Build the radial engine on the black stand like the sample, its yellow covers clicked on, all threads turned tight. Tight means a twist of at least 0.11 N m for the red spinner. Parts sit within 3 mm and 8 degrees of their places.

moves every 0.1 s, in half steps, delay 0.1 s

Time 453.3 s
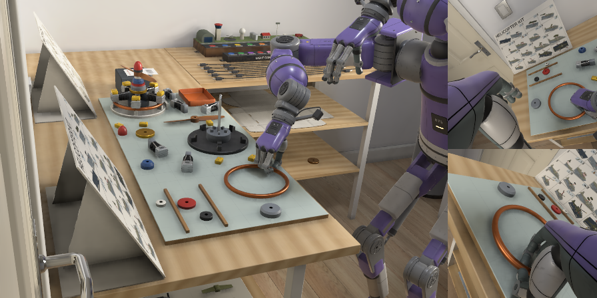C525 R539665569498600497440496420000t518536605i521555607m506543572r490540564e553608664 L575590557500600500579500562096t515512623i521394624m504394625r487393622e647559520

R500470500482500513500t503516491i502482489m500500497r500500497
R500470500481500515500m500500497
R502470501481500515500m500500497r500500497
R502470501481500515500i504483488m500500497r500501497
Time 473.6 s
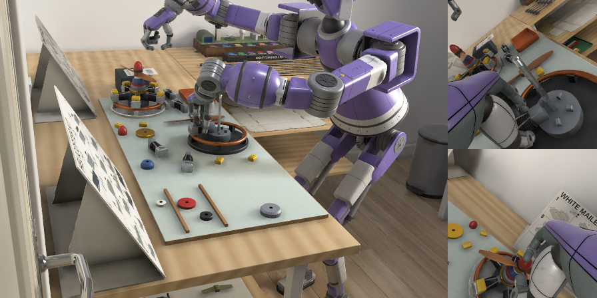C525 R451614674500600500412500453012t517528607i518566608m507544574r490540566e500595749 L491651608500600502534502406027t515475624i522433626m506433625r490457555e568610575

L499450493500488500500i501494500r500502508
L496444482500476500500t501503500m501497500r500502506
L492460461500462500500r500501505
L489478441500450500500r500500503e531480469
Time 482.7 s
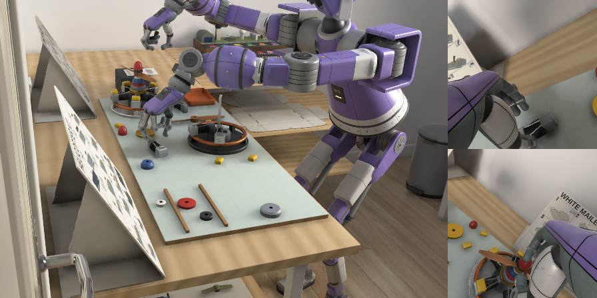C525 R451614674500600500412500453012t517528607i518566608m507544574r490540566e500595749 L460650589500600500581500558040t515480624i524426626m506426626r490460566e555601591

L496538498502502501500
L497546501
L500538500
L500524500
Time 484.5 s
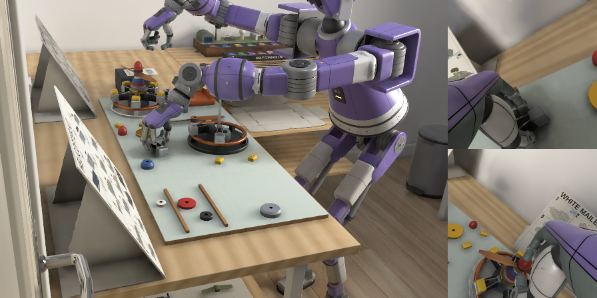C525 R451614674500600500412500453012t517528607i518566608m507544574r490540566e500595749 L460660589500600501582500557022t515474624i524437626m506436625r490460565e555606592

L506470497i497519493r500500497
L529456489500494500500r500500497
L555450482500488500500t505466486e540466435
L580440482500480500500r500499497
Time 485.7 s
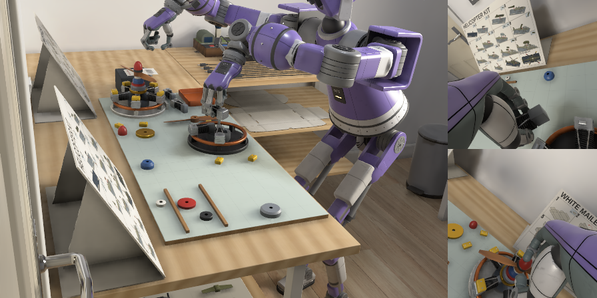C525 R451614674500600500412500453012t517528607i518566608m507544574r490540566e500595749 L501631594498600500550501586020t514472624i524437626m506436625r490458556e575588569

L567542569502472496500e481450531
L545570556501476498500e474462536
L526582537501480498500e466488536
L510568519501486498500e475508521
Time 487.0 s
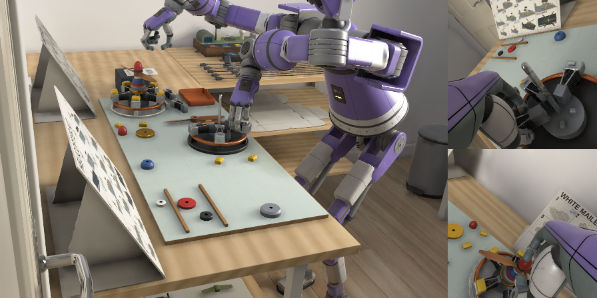C525 R451614674500600500412500453012t517528607i518566608m507544574r490540566e499595749 L516649609499600500525500597020t514472624i524437626m506436625r490458556e567580577

L497510501499498502500
L500512500
L500514500
hold
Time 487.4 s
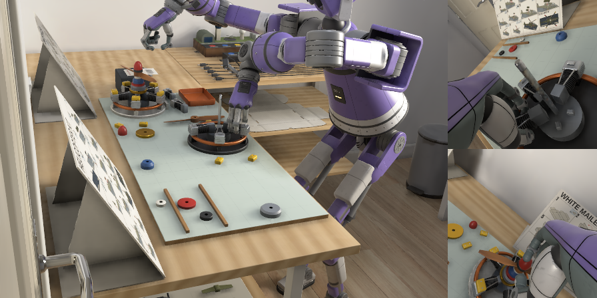C525 R451614674500600500412500453012t517528607i518566608m507544574r490540566e499595749 L515651609498600498523502597020t514472624i524437626m506436625r490458556e566582578

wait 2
Ri500500501
Rt501496506i499505508m499500507
Rt501484515i500519516m498504526
Rt501471517i504532515m498529544
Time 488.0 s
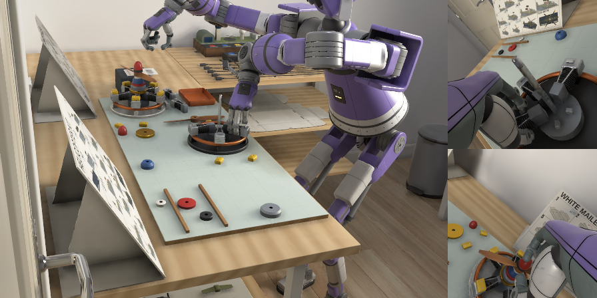C525 R451614674500600500412500453013t517527608i517567610m506544576r490540566e499595749 L515652609498600498523502597020t514472624i524437626m506436625r490458556e566582578

Rt498467511i506531508m501552542
Rt498475502i504517501m504554526
Rt497487498m500534506
Rm500518500
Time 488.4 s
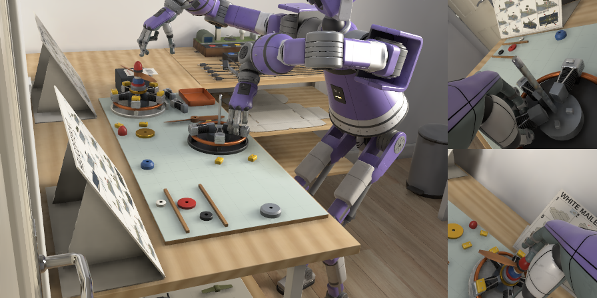C525 R451614674500600500412500453088t517493624i522604625m506588625r490540566e499595749 L515652609498600498523502597020t514472624i524437626m506436625r490458556e566582578

Ri501501500
Rt500499500
hold
Rt500502501i500499501 Lt505468487r500499500
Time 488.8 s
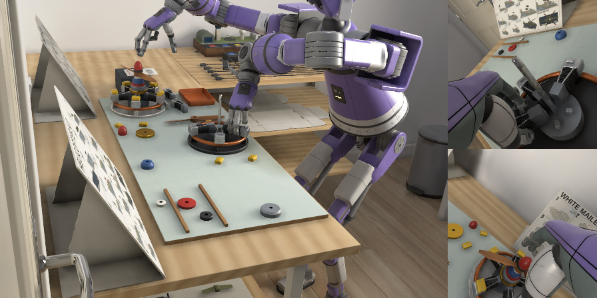C525 R451614674500600500412500453096t515488623i524605625m506606625r490540566e499595749 L515652609498600498523502597020t515472624i524437626m506436625r490458556e566582578

R504500514t500512502i500493501m500494500 Lt502484495i498509497m500507497
R510502533t500516502i500488501m500488500 Lt500501500i500499500m500500501r500501500
R518516562500502500500t500513500i500487500m500488500 Lm500499500r500501500
R527538592500504500500t500509500i500490500m500488500 L499500502t500501500i500499500m500498500
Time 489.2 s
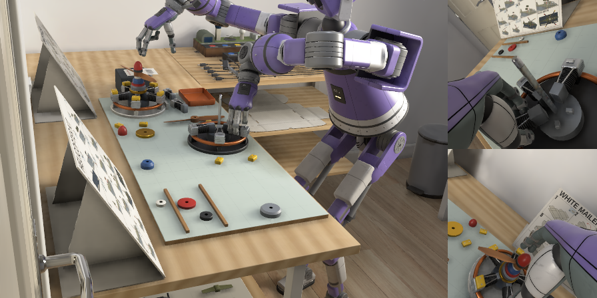C525 R452614677500600500412500453086t515498625i524597626m506600625r490540566e501595752 L515652609498600498523502597022t515473624i524437626m506436625r490457556e566582578

R530568600500504500500t500509500i500490500m500488500 Lt500501500i500498500m500498499
R526596587500504500500t500513500i500489500m500488500 Lt500503500i500497500m500497500
R518616560501504498500i500489500m500488500 Lt500508500i500489499m500492500r500501504
R510618535500504500500t500509500i500489500m500488500e542500527 Lt501506500i500491499r500501505
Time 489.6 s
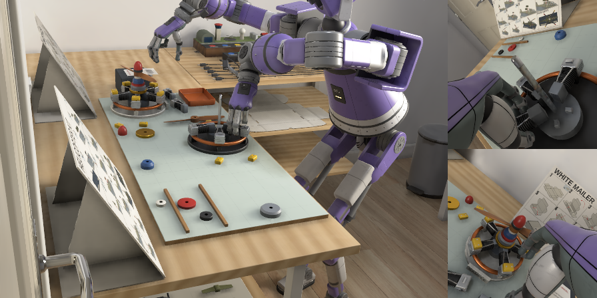C525 R457628696500600500410500456059t515511625i524583626m506585625r490540566e519596769 L515652609498600498523502597027t514475624i524434626m506433625r490458556e566582578

R505600516t500507500i500495500m500493500 L501488498r500501505
R502566505500502500500t500502500i500495500m500495500 L500470500i500499500r500501506
R501536503t500503500m500497500 L502442492500504500500
R500514500t500504499i500496499m500497499 L505414478500512500500r500500504
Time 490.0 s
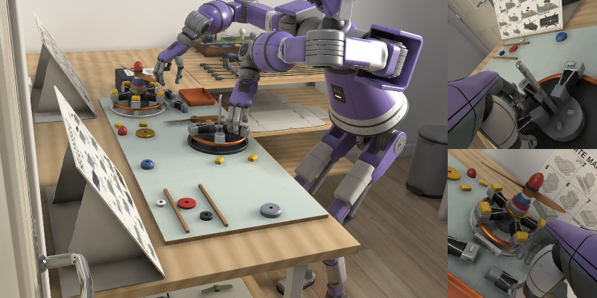C525 R459649701500600500409500458039t515520625i524574626m506574625r490540566e525595773 L515649609498600498523502597040t515481624i524425625m506426625r490460562e566581578

Rt501516496i499491498m500492497r500500498 L511406454500520500500e563446464
Rt500501500i500499500m500499500r500500501 L517414427501526498500e588452448
Ri500502501r500500501 L522430409501532498500e603470440
R500498500 L523442399501536498500
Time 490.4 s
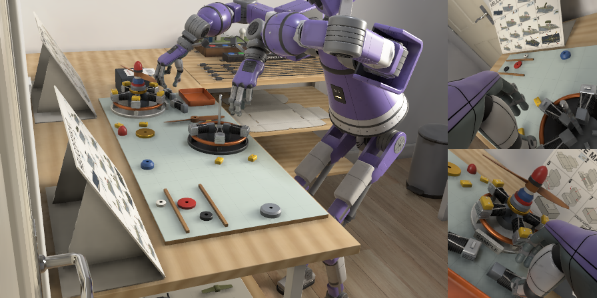C525 R459651701500600500409500458023t516530623i523567624m506568624r490540565e525596773 L517631600498600499536502593041t515481624i524426625m506426625r490460566e579571571

Ri500502500 L525452395501536498500
Rm500501500 L524460393500536500500
L525468391500536500500e604520463
L527474387499536497500e597522473
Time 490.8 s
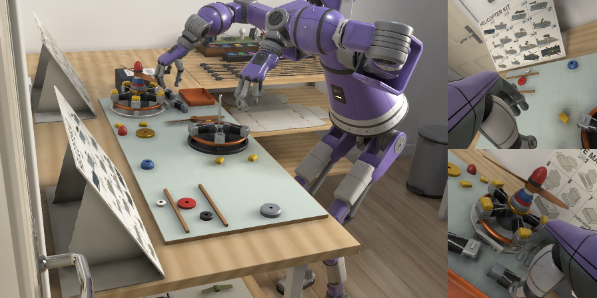C525 R459651701500600500409500458033t515523625i523571625m506571625r490540566e525596773 L522620578499600500559501581041t515481624i524426625m506426625r490460566e603571559

L525478391499532497500e581524481
L525482395498526499500e567526486
L520488417498518499500e545518493
L515494444500510500500
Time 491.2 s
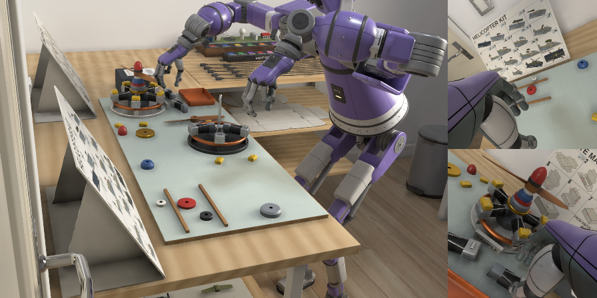C525 R459650701500600500409500458034t515523625i524571625m506571625r490540566e525595773 L528615555500600500576500565041t515481624i524426625m506426625r490460566e620576554

L507496470500506500500
hold
hold
R500504500
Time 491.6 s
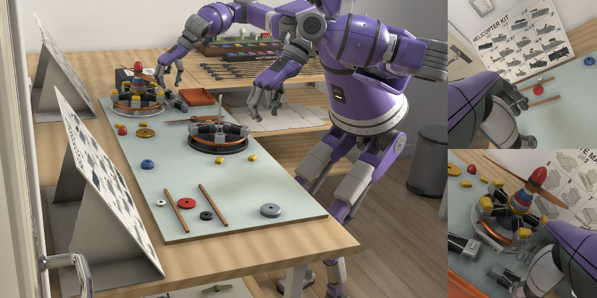C525 R459650701500600500409500458034t515523625i524571625m506571625r490540566e525596773 L530614547500600500579500561041t515481624i524426625m506426625r490460566e624578554

R500520500498502499500
R502536501
R502542501
R500538500
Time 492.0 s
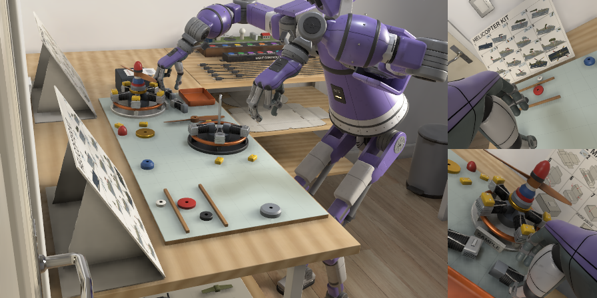C525 R459654701500600500409500459034t515523625i524571625m506571625r490540566e524596772 L530614547500600500579500561041t515481624i524426625m506426625r490460566e624578554

R500524500
hold
hold
hold
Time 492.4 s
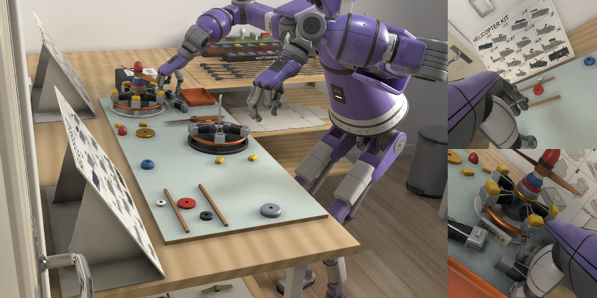C525 R459660701500600500409500459034t515523625i524571625m506571625r490540566e524596772 L530614547500600500579500561041t515481624i524426625m506426625r490460566e624578554

R501502498t500506500i500495500m500495500
hold
Rt500506500i500495500m500495500
Rt500505500i500495500m500495500
Rt500501500i500499500m500499500
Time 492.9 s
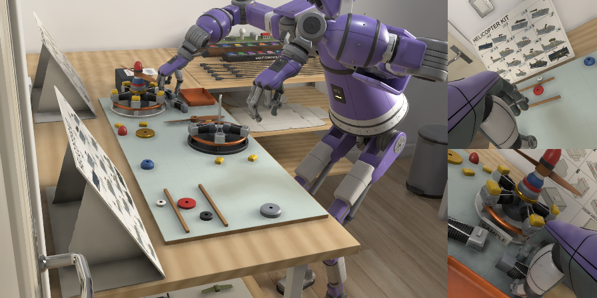C525 R459660701500600500409500459025t515527625i524567626m506567625r490540566e524596772 L530614547500600500579500561041t515481624i524426625m506426625r490460566e624578554

Rt501514496i499494498m500494498r500500498
Rt503527490i498488496m499489495r500500497
R500498500t504535484i498483494m499484492
R500482500t504533485r500500497
R502460496t503533486i498482494m499483493r500500497
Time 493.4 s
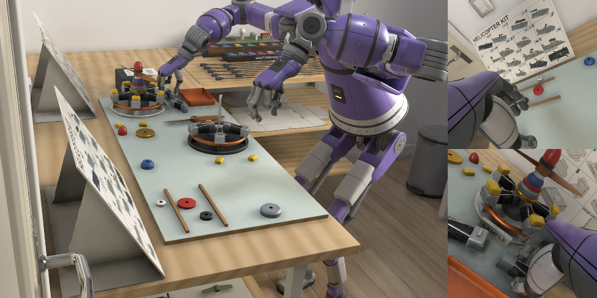C525 R459660701500600500409500459020t515530624i523566625m506566625r490540564e524596772 L530614547500600500579500561041t515481624i524426625m506426625r490460566e624578554

R506428485500498500500t503532486
R515404467500496500500r500500497
R529406438500492500500
R539426412500490500500r500501497
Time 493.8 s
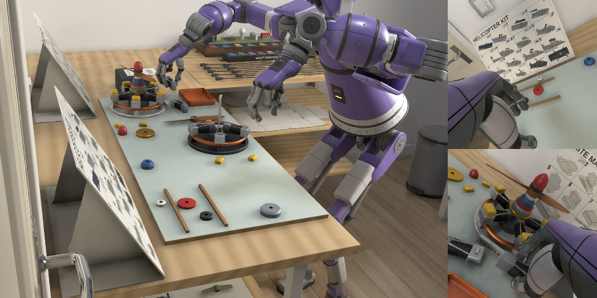C525 R461646697500600499410500457020t515530624i524565625m505565625r490540561e524595772 L530614547500600500579500561041t515481624i524426625m506426625r490460566e624578554

R548450392501490498500
R553472381501488498500
R554494379500488500500r500501498
R555506382500488500500e422510409
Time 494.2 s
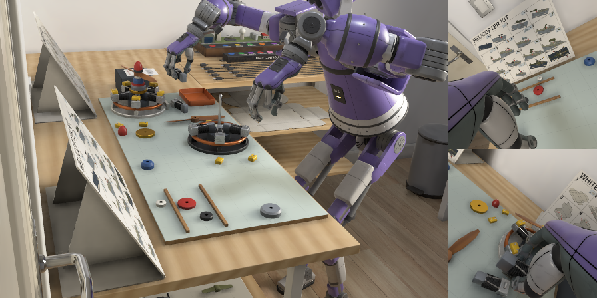C525 R470634676501600500413500451020t515530624i524565625m505565625r490541558e509597761 L530614547500600500579500561041t515481624i524426625m506426625r490460566e624578554

R555516382500488500500e428506397
R554522379500488500500e434508387
R554532384498490499500
R552534387498492499500
